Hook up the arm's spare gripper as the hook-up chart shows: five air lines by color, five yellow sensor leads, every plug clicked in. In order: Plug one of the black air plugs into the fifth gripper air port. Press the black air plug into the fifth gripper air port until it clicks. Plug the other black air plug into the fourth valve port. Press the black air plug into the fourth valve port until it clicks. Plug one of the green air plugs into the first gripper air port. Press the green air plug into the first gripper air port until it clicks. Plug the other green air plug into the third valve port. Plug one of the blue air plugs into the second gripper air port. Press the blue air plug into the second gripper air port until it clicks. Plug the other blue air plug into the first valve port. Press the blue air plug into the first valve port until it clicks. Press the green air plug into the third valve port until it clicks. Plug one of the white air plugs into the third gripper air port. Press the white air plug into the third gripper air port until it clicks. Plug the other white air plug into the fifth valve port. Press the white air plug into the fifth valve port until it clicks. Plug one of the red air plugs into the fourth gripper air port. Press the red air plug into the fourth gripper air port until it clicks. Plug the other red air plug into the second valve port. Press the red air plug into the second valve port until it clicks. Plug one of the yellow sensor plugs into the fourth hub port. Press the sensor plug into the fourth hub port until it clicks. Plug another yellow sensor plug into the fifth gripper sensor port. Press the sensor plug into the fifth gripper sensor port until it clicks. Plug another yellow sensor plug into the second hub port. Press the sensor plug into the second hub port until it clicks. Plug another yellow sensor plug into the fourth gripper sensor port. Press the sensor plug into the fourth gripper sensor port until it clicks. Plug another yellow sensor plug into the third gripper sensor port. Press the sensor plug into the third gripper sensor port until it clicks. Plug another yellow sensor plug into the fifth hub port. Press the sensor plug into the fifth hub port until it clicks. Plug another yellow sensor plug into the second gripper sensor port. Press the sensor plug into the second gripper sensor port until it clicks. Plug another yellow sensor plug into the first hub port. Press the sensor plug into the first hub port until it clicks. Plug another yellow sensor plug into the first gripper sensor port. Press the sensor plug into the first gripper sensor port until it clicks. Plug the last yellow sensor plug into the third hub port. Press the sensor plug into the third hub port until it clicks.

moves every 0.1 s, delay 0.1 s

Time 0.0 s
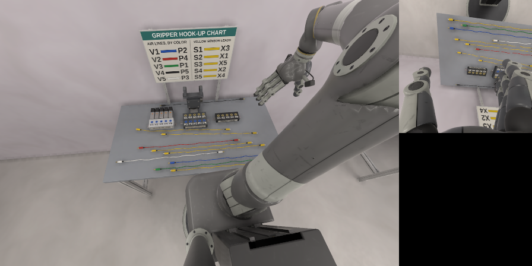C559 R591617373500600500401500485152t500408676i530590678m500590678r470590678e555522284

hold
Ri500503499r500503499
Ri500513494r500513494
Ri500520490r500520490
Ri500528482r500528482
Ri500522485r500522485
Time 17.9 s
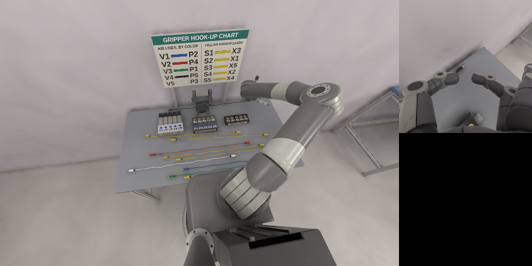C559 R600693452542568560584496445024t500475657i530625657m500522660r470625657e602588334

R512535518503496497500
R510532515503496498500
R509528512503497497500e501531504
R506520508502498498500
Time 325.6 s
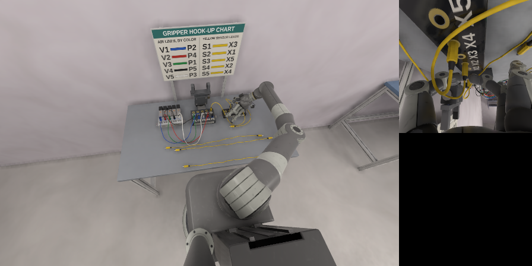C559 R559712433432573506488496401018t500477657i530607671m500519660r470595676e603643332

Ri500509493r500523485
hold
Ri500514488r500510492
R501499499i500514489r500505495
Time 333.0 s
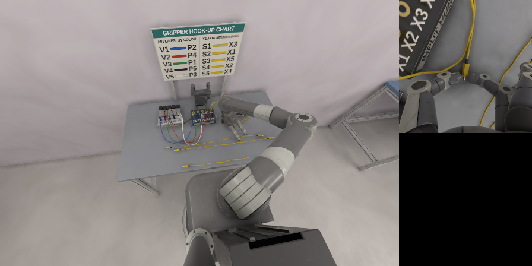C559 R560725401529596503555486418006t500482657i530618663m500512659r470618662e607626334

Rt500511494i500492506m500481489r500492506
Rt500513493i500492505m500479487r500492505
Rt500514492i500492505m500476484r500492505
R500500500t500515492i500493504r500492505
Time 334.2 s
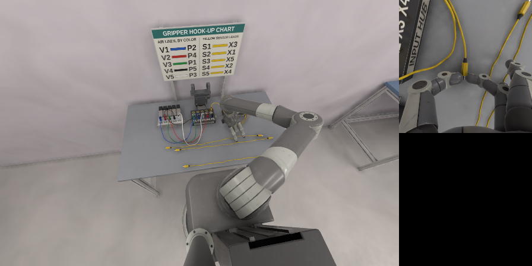C559 R562723395529596497537486408005t500483658i530596676m500511660r470596676e608622332

R503504491500514500500t500516490i500499500m500476484e500499500
R503505493499510500500t500517488m500474481
R501506495499506500500t500517489i500499500m500474482r500498500
R500505497500503500500t500518489
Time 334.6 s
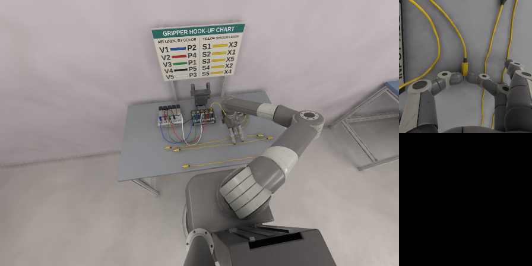C559 R563724391528596491519486403005t500483658i530594676m500511660r470596676e608620332

Rm500472480r500497501
Rt500519488
Ri500501500
R499502500
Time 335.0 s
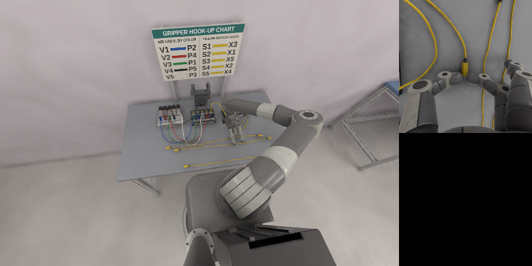C559 R563725390528596490518485403005t500483659i530594677m500511661r470597675e608620333

Rt500517489i500503498m500475482r500500501
Rt500507494i500514492m500488491r500511494
Rt500496499i500522487m500505498r500517490
Rt500492500i500521487m500511499r500521486
Rt500491501i500516489m500513500r500516488
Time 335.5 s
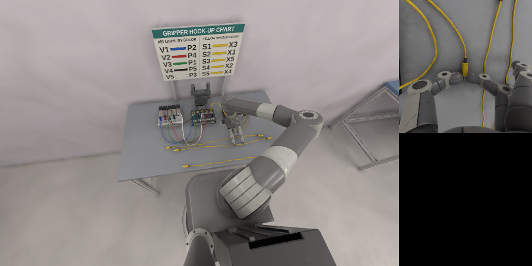C559 R563725390528596490518485403006t500482658i530610668m500512659r470609668e608620333

Rt500494500i500511491m500510501r500512491
Rm500504501
hold
Rm500499500
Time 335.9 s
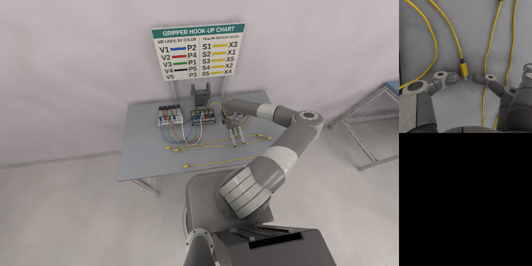C559 R563725390528596491518486403025t500475658i530624658m500523660r470625657e608620332

R500499500
R500498500
R500496500
R500494500
R500490500500500501500
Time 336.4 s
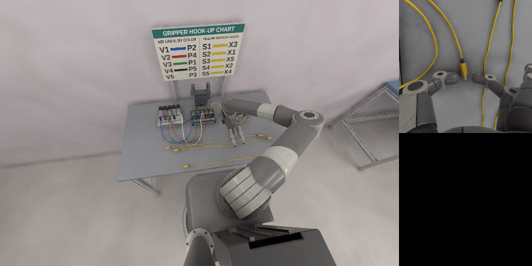C559 R563724390528596491518486403024t500475658i530625657m500523660r470624658e608620332

R501487500499501504500e507495492
R502486500499501507500e510499488
R503487500498502510500e514503482
R503487501497502514500
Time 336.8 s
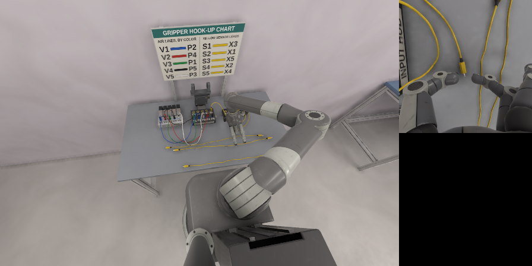C559 R563719390524597491518486403024t500475658i530625657m500523660r470624658e611617329

R504489501497502517500
R504490501497502518500
R504490501497503518500e512515479
R504490501497503517500e509518482
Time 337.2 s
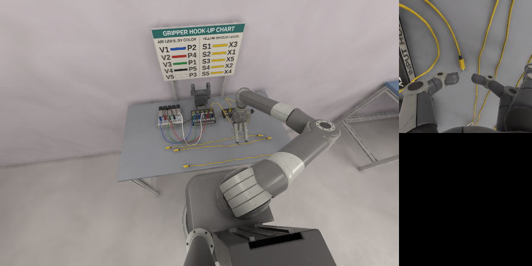C559 R564714391498599486518486403024t500475658i530625657m500523660r470624658e617621320

R504490500497503518500e507517484
R504491500497502518500e505515487
R504492501497502518500e503515490
R504491501497503518500e502516491
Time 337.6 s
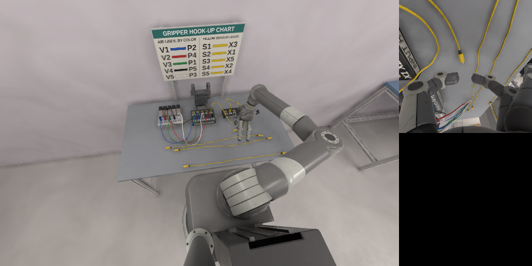C559 R565709391471594482518486403024t500475658i530625657m500523660r470624658e621628313

R504495501497503517500e500517494
R503503500497502516500e498520496
R502509500497502515500
R502514500497502512500
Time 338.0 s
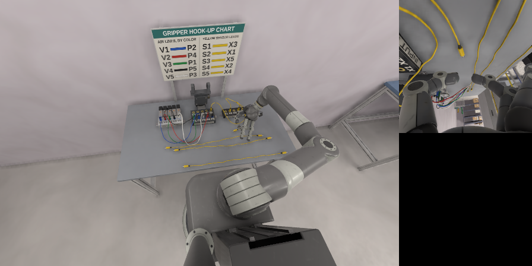C559 R566707391447582479518487403024t500475658i530625657m500523660r470624658e621635310

R502516500498501508500
R500514500499501505500
R500510500500501503500
hold
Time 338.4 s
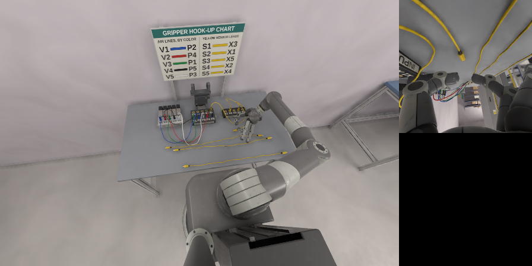C559 R567713391435573478518486403024t500475658i530625657m500523660r470624658e619643310

hold
hold
R500493500
R500485500e502495499
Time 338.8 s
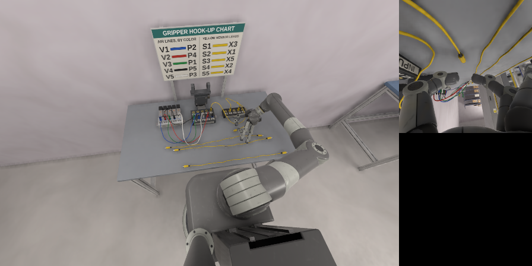C559 R567714391434572478517486402024t500475658i530625657m500523660r470624658e619644310

R500474500
R499465500
R500455500e507473501
R500450500e506472501
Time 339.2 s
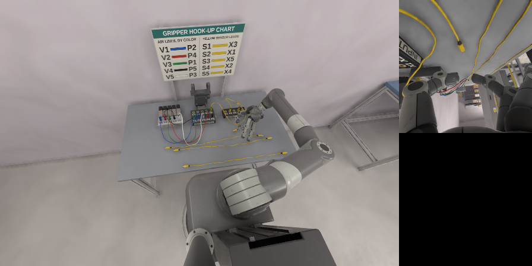C559 R567703391435573479517487402024t500475658i530625657m500523660r470624658e621638309

R500452500e505474500
R499457500e501495501
R499467500499499501500e496519501
R500478500e492532503
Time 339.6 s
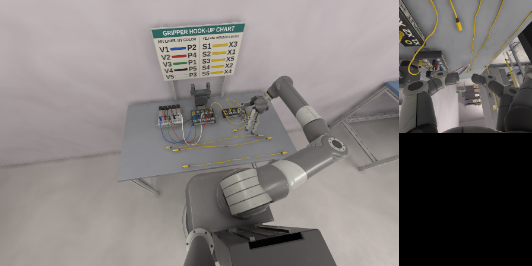C559 R567682391435573479517487402024t500475658i530625657m500523660r470624658e623629308

R500490500e493524503
Re497509501
hold
R500501500500500500500
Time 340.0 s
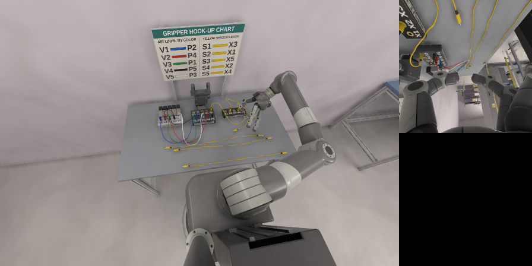C559 R567676391435572478517486402024t500475658i530625657m500523660r470624658e621638309

hold
R500500500
hold
R499499500
R499498500
R498496501500500499500
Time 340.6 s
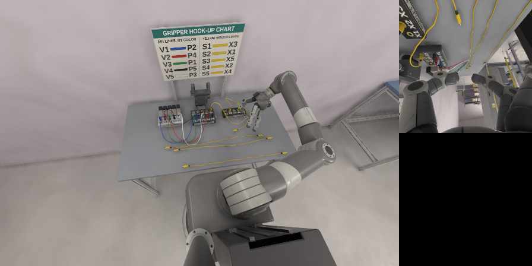C559 R567676391435572478517486402024t500475658i530625657m500523660r470624658e621638309

R497493501501500498500
R495491501501500497500
R494489501501500497500e503484501
R493488501501500497500e503481502
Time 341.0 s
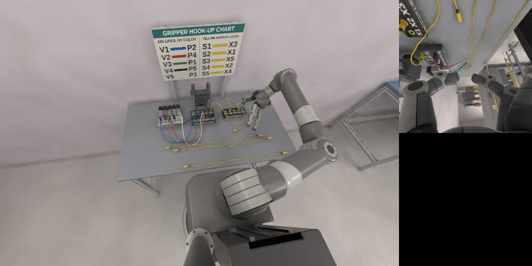C559 R565673392437574479517487402024t500475658i530625657m500523660r470624658e621635309

R492486501502500496500e503481500
R490485501502500495500e502479502
R489484500502500495500e502476502
R488484499502499495500e502473500
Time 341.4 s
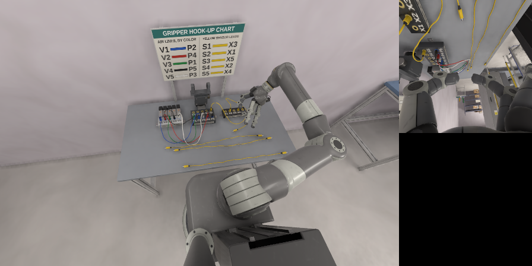C559 R562667392442579480516488402024t500475658i530625657m500523660r470624658e622626310

R487484498502499494500e501471501
R485484498503500494500e500471500
R484485497503500494500e499470500
R484486495502500493500e498466499
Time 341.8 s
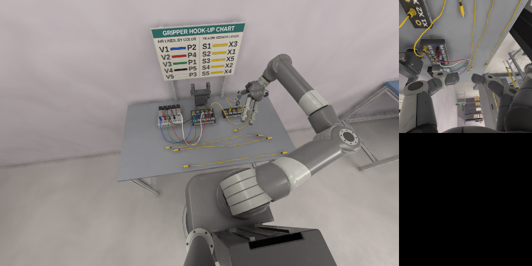C559 R556660392449585483516490402024t500475658i530625657m500523660r470624658e623613310

R483487494502500493500e496467501
R482489493503500493500e495467499
R482491492503499493500e494464497
R483492491503499493500e492464497
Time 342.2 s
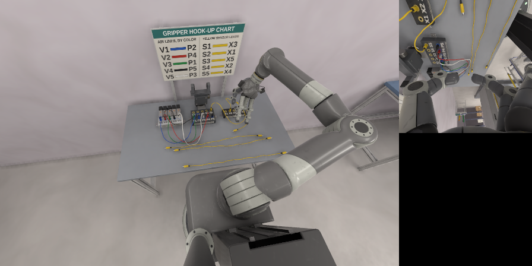C559 R549655389459590486515492401024t500475658i530625657m500523660r470624658e621598310

R484494490503500493500e491465496
R484496489502500494500e489465496
R485497488502500494500e487464496
R486500488503499493500e486466496
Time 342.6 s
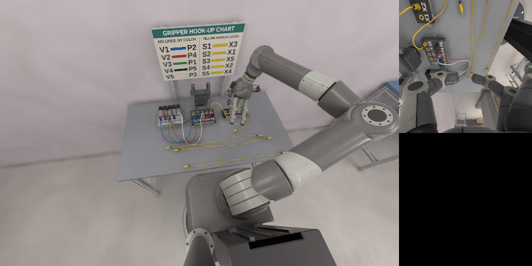C559 R542652385468594490515494401024t500475658i530625657m500523660r470624658e617582309

R487502487503499493500e485467495
R489502486502500494500e484469495
R491503486502500494500e484471494
R492504486502500495500e483473494
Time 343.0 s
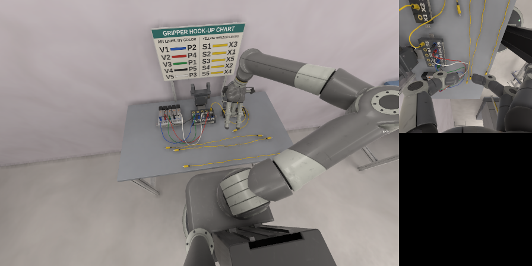C559 R536653379480598494515497401024t500475658i530625657m500523660r470624658e610567307

R493505486502500495500e482474494
R495505486501500495500e482475494
R496506487501500495500e483478495
R497506488501500495500e483480495
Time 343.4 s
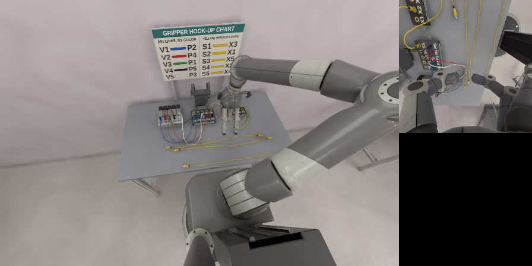C559 R533655373488599496515498401024t500475658i530625657m500523660r470624658e602555304

R497505488501500496500e484482494
R498505489501500497500e485484494
R500505490501500497500e487486495
R500504491501500497500e488488496
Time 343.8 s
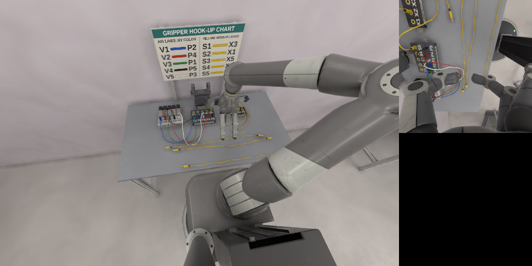C559 R532658368495600498514499401024t500475658i530625657m500523660r470624658e595546302

R500504492501500498500e489490496
R500503494500500498500e491492497
R500502495500500498500e493494498
R500502497e495495498
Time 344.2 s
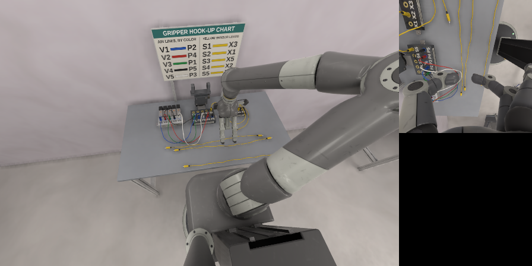C559 R532660364499600500514500401024t500475658i530625657m500523660r470624658e590542300

R500501498
hold
hold
R504503503499499502500
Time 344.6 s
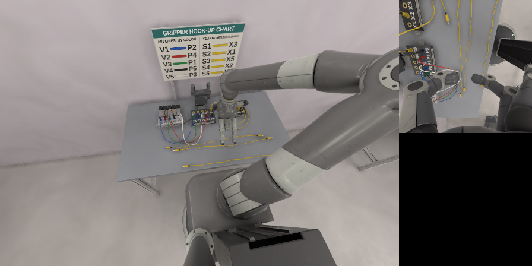C559 R532660363500600500514500401024t500475658i530625657m500523660r470624658e588540300

R508506506498499504500
R514511510497498507500
R518515514496497510500
R523520519494497512500
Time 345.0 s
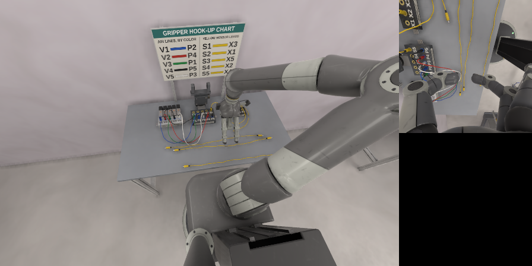C559 R536663366494600497517498401024t500475658i530625657m500523660r470624658e595546301

R527523522493496514500
R529525522493496516500e537557511
R529525522493496515500e531558511
R529525522493496515500
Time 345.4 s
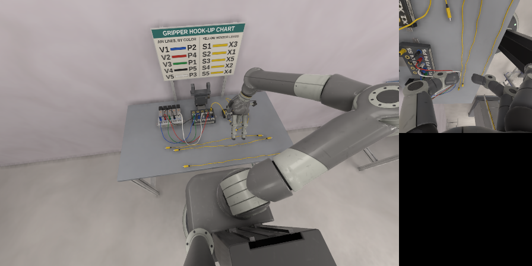C559 R546673374473595485524492403024t500475658i530625657m500523660r470624658e611568306

R527525522493496515500
R522523518495497512500e510551514
R518521514496497509500e510557509
R516520513497498508500e507562508
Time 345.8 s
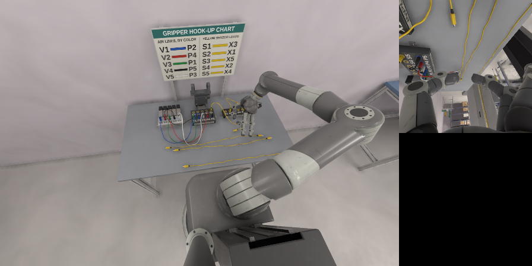C559 R557682383456586474531488406024t500475658i530625657m500523660r470624658e618593313

R515527513497498507500e502562508
R514534512497498506500e495557512
R512538510497499505500e491543512
R509538508498500503500e490532512
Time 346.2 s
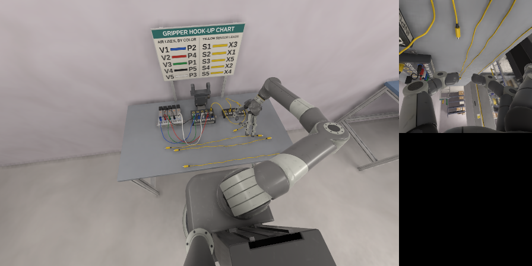C559 R565695389445577466537487408024t500475658i530625657m500523660r470624658e619620317

R507533507499500502500
R506527506500500501500
R504519504500500500500
R502512502
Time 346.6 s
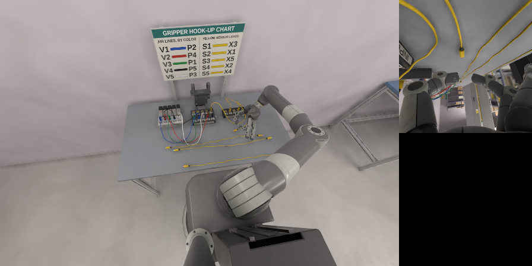C559 R568710392441572464539486409024t500475658i530625657m500523660r470624658e614632322

R501506501
hold
hold
hold
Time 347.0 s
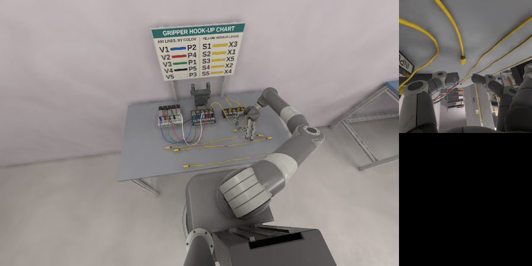C559 R569714393441572464539486409024t500475658i530625657m500523660r470624658e613634324

R500502500e499508500
R500506500e498513499
R499511499e498515497
R499514499500499500500e496514500
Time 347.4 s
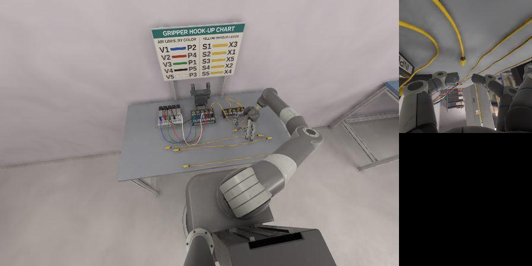C559 R569715393442573464539486409024t500475658i530625657m500523660r470624658e613637323

R499516500
R499515501
R500513500
R500509500
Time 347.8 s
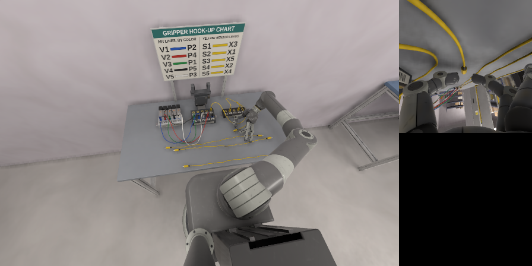C559 R569722392442572463540486409024t500475658i530625657m500523660r470624658e611642324

R500505500
R500503500
hold
hold
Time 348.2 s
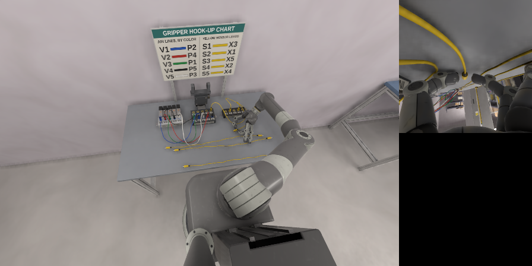C559 R569724393442573464540486409024t500475657i530625657m500523660r470624658e610643324

R500501499t500505501m500495500
hold
Rm500495500
Rt500503500m500495500
Rt500503500m500495500
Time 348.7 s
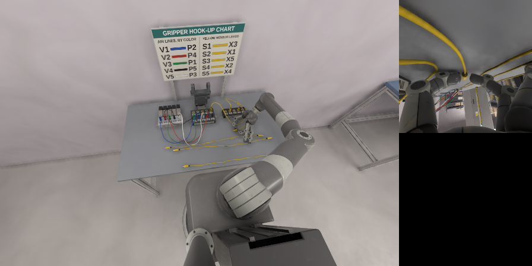C559 R569724393442573464539486409017t500479658i530625657m500519660r470624658e610643324

Rt500503500m500495500
Rt500504500m500495500
Rt500504500m500495500
R500501500t500499500m500499500
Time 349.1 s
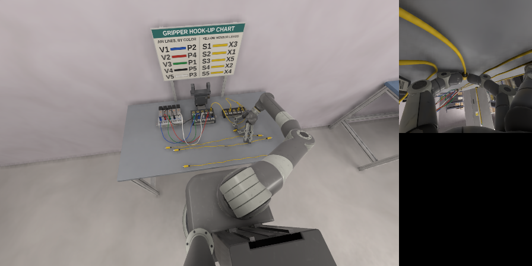C559 R569724393442573464539486409007t500482658i530625657m500513660r470624658e610643324

Rt500503498i500498502m500494497r500499500
Rt500504498i500495504m500493496r500498502
Rt500503499i500495505m500494497r500498502
Rt500504498i500494505m500493496
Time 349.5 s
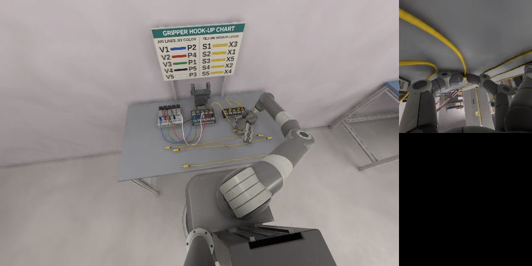C559 R569724393442573463539486409006t500483658i530624657m500512660r470621661e610643324

Ri500493506m500492496r500499500
R499500500t500505498i500495504r500498501
R499497500i500494505m500491495
R499491499t500506497i500494505m500490495r500495504
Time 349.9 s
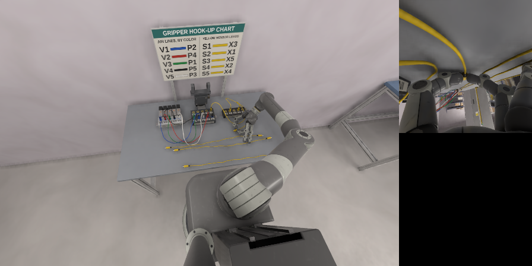C559 R569724393442573463539485409006t500483658i530621660m500512660r470619662e610643325

R500484499502500500500
R500474499504499497500t500507496i500496503m500489494r500493505e512485489
R499464497505498494500i500496503m500488493r500493505e515477487
R499456495506498491500t500508496i500494504m500487493r500492505e517468485
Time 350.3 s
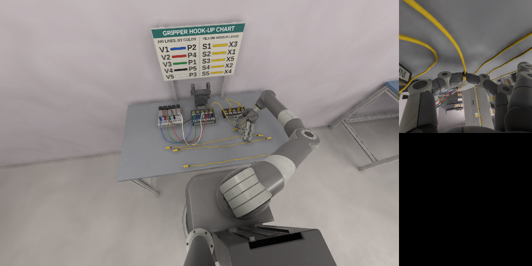C559 R569717392444575465540487409005t500483658i530615665m500511660r470614666e613638321

R498451493508497489500t500509495i500493504m500486492r500492505e517461484
R498447493509496488500e515456482
R498445493509496487500i500495503m500485491r500495503e511454485
R497446493509496487500t500510494i500495503m500484491r500498501e507453486
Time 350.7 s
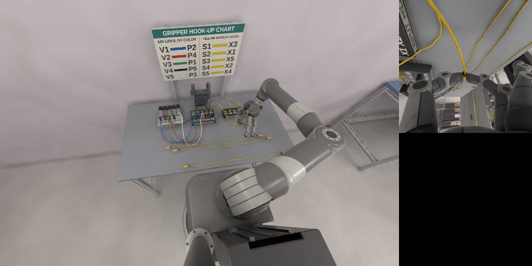C559 R568699390457586472542491409005t500483658i530609669m500511660r470606671e621622314

R497446493509496487500i500497502m500484490e503451487
R498447493509496487500t500511494m500483490r500501499e500452487
R497446493509496487500t500512493m500482489e497453487
R497446493509496487500e494453487
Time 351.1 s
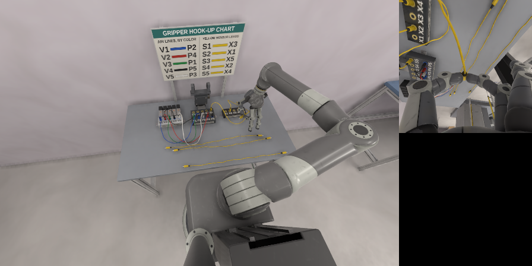C559 R568672387480597486546496411005t500483658i530604672m500511661r470603672e623600307

R497447492509496487500m500481488e491454486
R498447492509496487500e489454484
R498448492508496487500t500513492i500499500m500480487r500499501e487456484
R497448493508496487500e485458484
